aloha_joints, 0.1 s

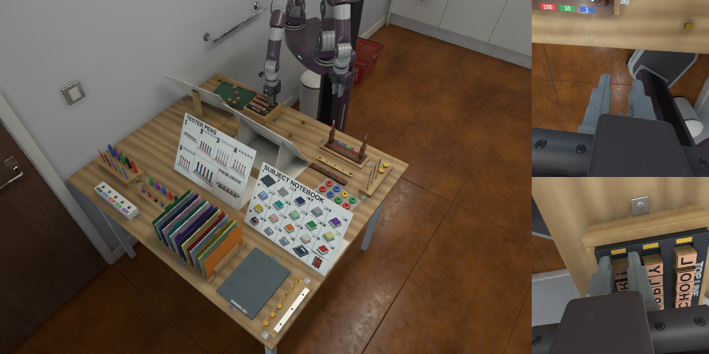R joints -49 46 26 76 1 31 -69, 354 152 84, 0 1 -100, 89 46 0, 19. L joints 72 -3 20 129 -1 34 -50, 138 431 269, -1 0 -100, 35 -94 -1, 23. Torso joints 794. Base. Camera 1013 1646 1420, -24 -59 -77, -91 41 -3
[1.250, -0.051, 0.350, 2.247, -0.022, 0.596, -0.879, 0.25, -0.854, 0.810, 0.457, 1.328, 0.013, 0.540, -1.207, 0.20, 0.794, 0.000, 0.000, 0.000]

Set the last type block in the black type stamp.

[1.250, -0.050, 0.350, 2.246, -0.022, 0.597, -0.879, 0.25, -0.849, 0.807, 0.460, 1.332, 0.010, 0.533, -1.211, 0.14, 0.794, 0.000, 0.000, 0.000]
